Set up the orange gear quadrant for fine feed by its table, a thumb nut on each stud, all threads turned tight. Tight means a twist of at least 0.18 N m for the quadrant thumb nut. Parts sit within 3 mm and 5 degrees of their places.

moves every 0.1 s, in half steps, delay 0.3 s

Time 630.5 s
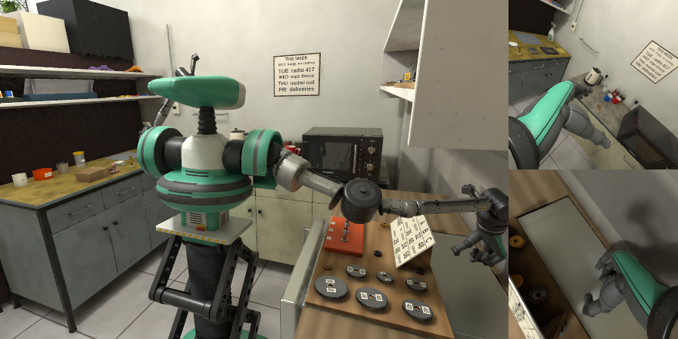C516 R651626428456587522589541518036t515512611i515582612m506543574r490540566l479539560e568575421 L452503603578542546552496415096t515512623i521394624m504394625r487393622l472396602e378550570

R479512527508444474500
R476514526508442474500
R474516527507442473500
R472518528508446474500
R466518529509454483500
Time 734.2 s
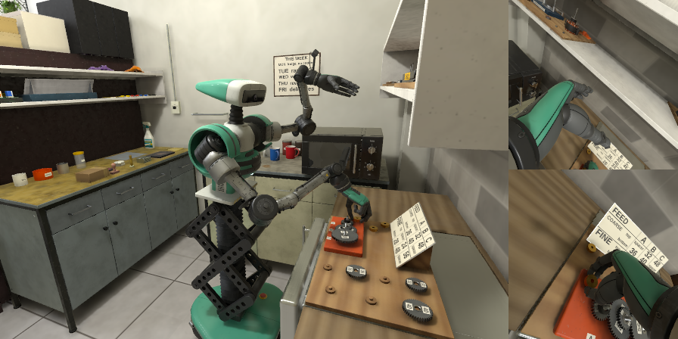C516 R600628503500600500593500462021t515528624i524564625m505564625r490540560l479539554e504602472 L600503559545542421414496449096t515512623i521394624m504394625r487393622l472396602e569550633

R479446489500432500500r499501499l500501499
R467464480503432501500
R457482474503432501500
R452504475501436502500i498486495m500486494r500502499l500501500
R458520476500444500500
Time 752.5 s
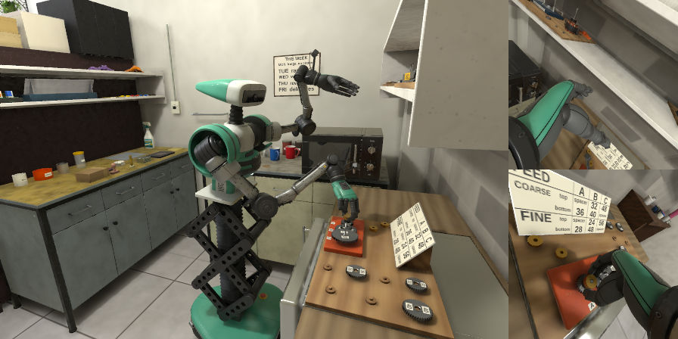C516 R588622496499600499528500404032t515523624i524570625m506570626r490539563l478539558e506609498 L600503559545542421414496449096t515512623i521394624m504394625r487393622l472396602e569550633

R496500498500400500500r500501501e454508390
R496502500500394500500e453494386
R498500501501392502500
R498498501501392502500
R498498501503394501500
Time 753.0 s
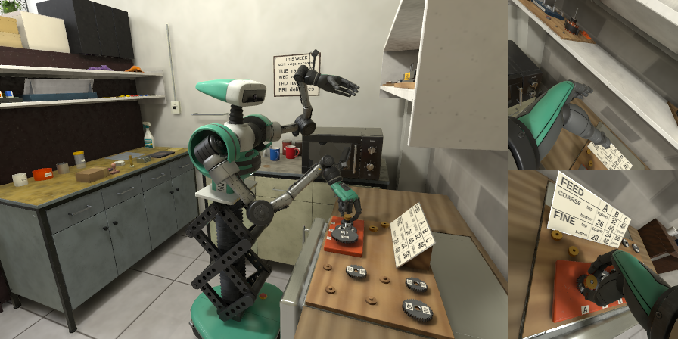C516 R588622496500600500561500421032t515524624i524570625m506570626r490540565l478539559e500611484 L600503559545541421414496449096t515512623i521394624m504394625r487393622l472396602e569550633

R497500499503394501500
R499498498503394501500
R500498500502394499500
R502496499503394498500
R501496497504400500500t500503500i500498500m500497500
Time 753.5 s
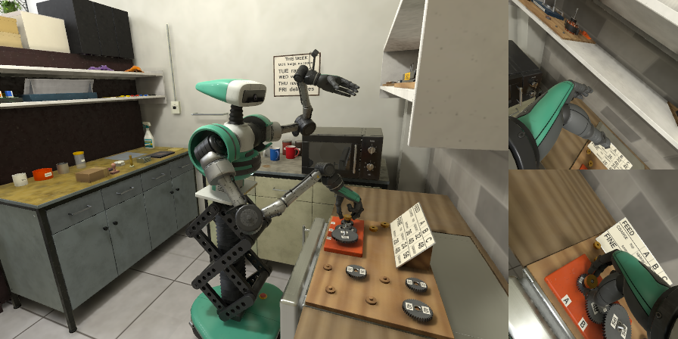C516 R588622496499600499600501504032t515524624i524570625m506570626r490540566l478539559e492607464 L600503559545541421414496449096t515512623i521394624m504394625r487393622l472396602e569550633

R502496499503436501500t500505500i500496500m500495500
R500500500502474499500m500494500
Rt500499500i500496500m500494500
Rt500499500i500496500m500497500
Ri500496500m500499499
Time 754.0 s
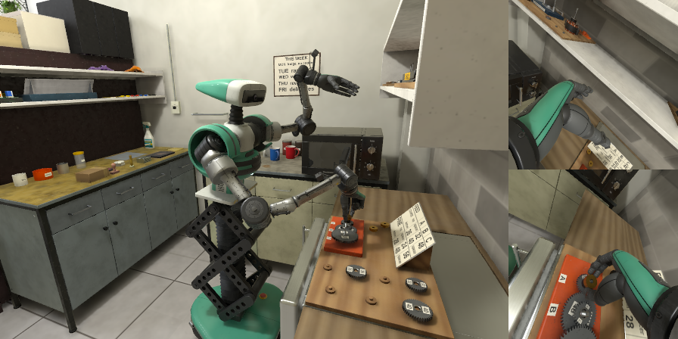C516 R588622496500600499557501582028t515526624i524568625m506568626r490540566l478539559e499599461 L600503559545542421414496449096t515512623i521394624m504394625r487393622l472396602e569550633

Rt501508498m500495498
Rt503525493i498490497m499487495r500500498l501501498
R499498498500506500500t503532488i498486495m499484493r500500497
R500498500500534500500t503530489l501501497
R500500500500566500500t504533487i497485494m500482492r500500497
R500500500500584500500t505531487r500500497l500500498
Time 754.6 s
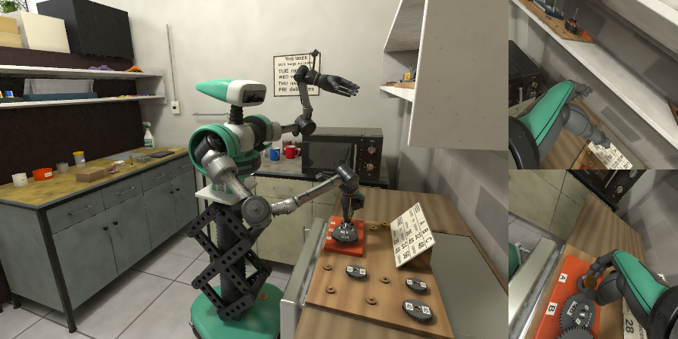C516 R588622496500600500555500584022t515527624i524564625m506564625r490540565l479539559e499599461 L600503559545542421414496449096t515512623i521394624m504394625r487393622l472396602e569550633

R500500500500586500500t505528489i497487495m499484493l500500498
R500500500498586501500t507532487i498485494m499481491r500500497l500500498
R502498499498586501500t509536484i498484493m499479490l500501498
R502498496499588498500t510539481i497483493m499476488r500501497l500501498
R501498495499588498500l500501498
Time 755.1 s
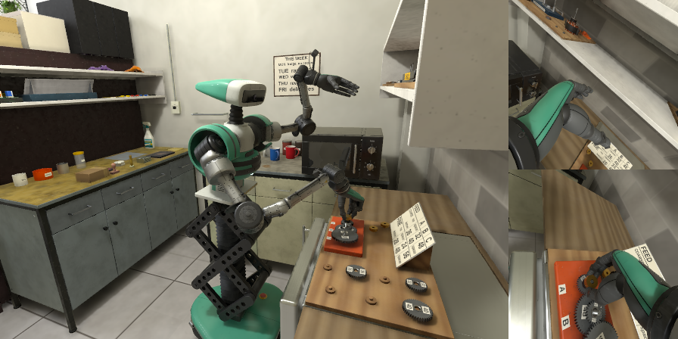C516 R588622496500600500586500550021t512528624i524563625m507564626r490540561l479540556e492604460 L600503559545541421414496449096t515512623i521394624m504394625r487393622l472396602e569550633

R500498496499588498500t511539481i496485494l500501498
R502498499498584501500i496482493m505482491r499501499
R502498499498570501500e536492530
R502498499498552501500t514538482i496480492r499501499e530484512
R500498504500542500500e530478503
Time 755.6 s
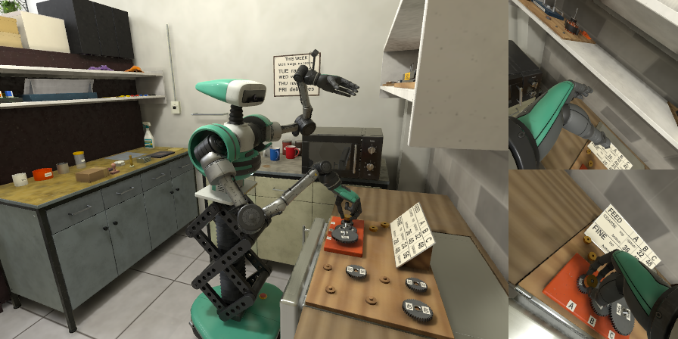C516 R588622496500600500597500476017t510530623i525562624m500560624r491541557l478541552e494609469 L600503559545542421414496449096t515512623i521394624m504394625r487393622l472396602e569550633

R501498506500540500500
R501498506500542500500t517538482m497481490r500501499e528486520
R501498506501540502500t519538481i495480491
R502498508501540502500
R509494511500538500500t521536482e521514571
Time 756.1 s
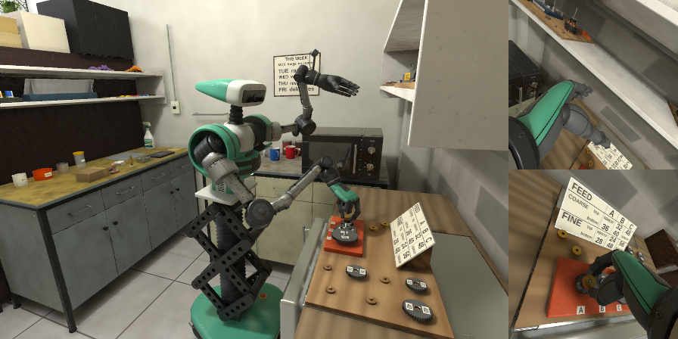C516 R588622495501600500572499430017t507530623i526562625m509562625r490542556l478542551e501606474 L600503558545542421414496449096t515512623i521394624m504394625r487393622l472396602e569550633

R510494513499540498500i494479491e510532622
R507496512502538499500t514534484i495484494m496486493e506526631
R507496512500524500500e506508585
Rt513531484i496479492m498487494
Rt512524487m499484493
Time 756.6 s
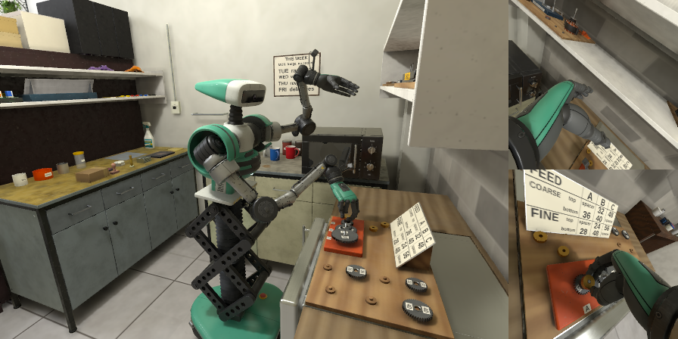C516 R587622494500600499538499408011t505534621i525561624m509558623r490543556l478542551e505609488 L600503558545542421414496449096t515512623i521394624m504394625r487393622l472396602e569550633

R506502510t512522488
Rt511518491i500480492
R505502513503496501500t509509497i502487495m502488494r500499502l500500501
Rt507489505i501501499m502502499r500498506l501498505
R506504515t504475507i501511501m502512501
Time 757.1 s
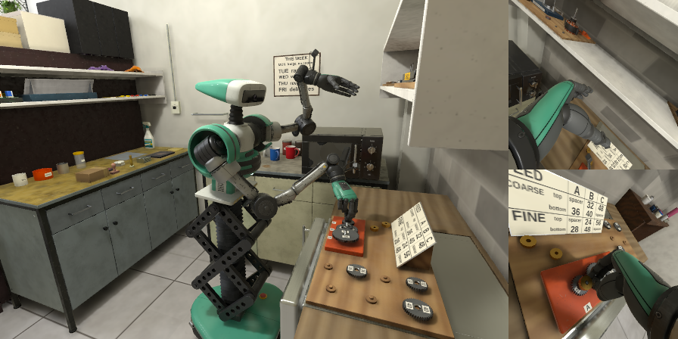C516 R587621494500600499527499404000t508551617i519558624m503556624r490543556l478542551e506610499 L600503558545542421414496449096t515512623i521394624m504394625r487393622l472396602e569550633

Rt505472507i501512501m501513501l501498506
Rt506467508i501511501m501509501r500500502
Rt508464507i500504500r500500502
Rt511464506r500500502l500500502
Rt514469504i500499500r500500502
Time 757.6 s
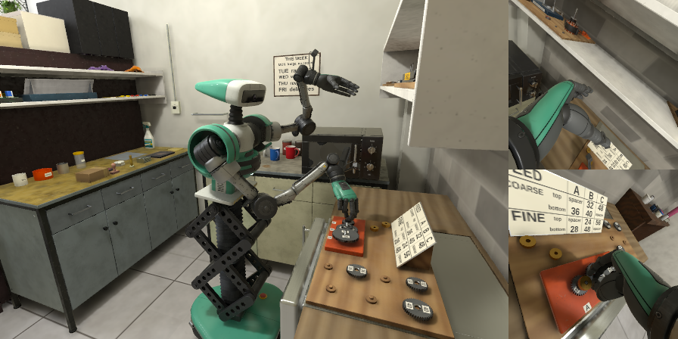C516 R587621494500600499527499404004t508548617i523567625m506566625r490541562l479539556e506610499 L600503558545542421414496449096t515512623i521394624m504394625r487393622l472396602e569550633

Rt504498501r500500502
Rt498512500r500500502
Rt495515500
Rt497510499
hold
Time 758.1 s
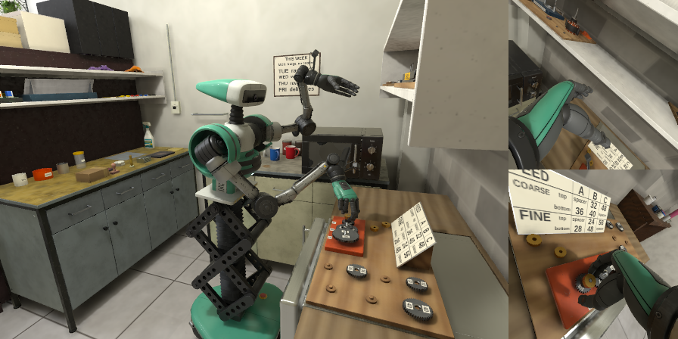C516 R588622497500600500528500404047t520508625i524570625m506569625r490541565l479539560e506610499 L601503559545542421414496449096t515512623i521394624m504394625r487393622l472396602e569550634

hold
hold
hold
hold
hold
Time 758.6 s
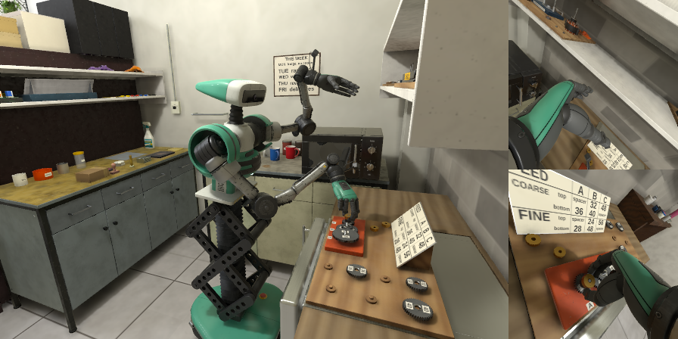C516 R588622496500600500528500404031t516524624i524570625m506570625r490541566l479539560e506610499 L600503559545542421414496449096t515512623i521394624m504394625r487393622l472396602e569550633

hold
R502498499
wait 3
R500498500500460500500e484506442
R498500501500420500500e464512403
R495502499500400500500e452512399
R496500500500398500500e454496395
